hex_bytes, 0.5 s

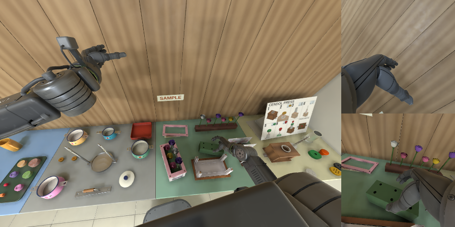R 272 666 330, -49 87 10, 19 0 98, 63, tips 12 1 104, 20 77 105, 6 77 105, -8 34 55, -18 32 50. L -181 133 377, 55 3 83, 84 -1 -55, 81, tips 13 10 103, 18 -89 104, 3 -90 105, -11 -90 102, -24 -88 86. Base. Camera 755, 0 74 67, 100 0 0

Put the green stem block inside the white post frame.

7AC80888D80080080036D800800800800800800800800800800800800800800800800800800800800800000800800800800800800800800800800800800800800800800800800
